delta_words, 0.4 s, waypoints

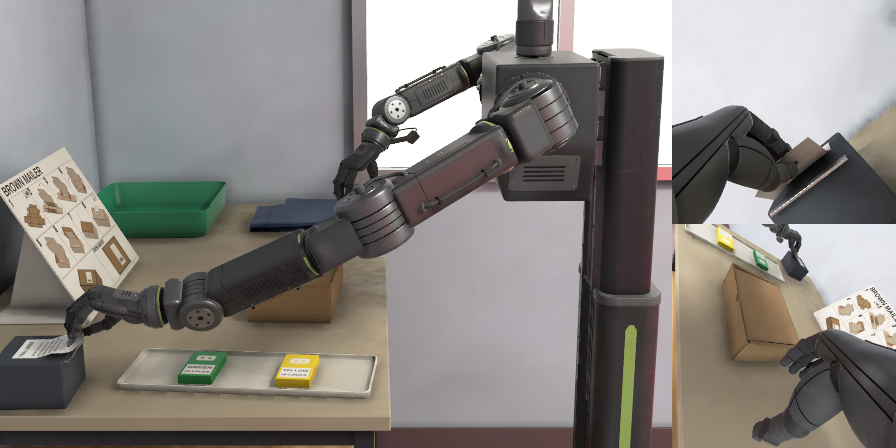R 43 464 2025, -4 100 -3, -75 -5 -66, 62, tips 12 2 105, 18 77 105, 4 77 105, -11 78 102, -23 77 91. L -407 523 1401, -73 68 0, 68 73 0, 0, tips 12 -36 103, 18 -44 105, 4 -45 105, -10 -42 101, -23 -42 92. Base. Camera 1425, 0 25 97, 100 2 0

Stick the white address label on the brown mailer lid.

R right 1 up 1 near 1 tipaway 0 close 1t500500500m500500500r500500500l500501499 L right 10 up 60 tipleft 10t501490496i499509496m500503499r500500500l501500500 B500500500
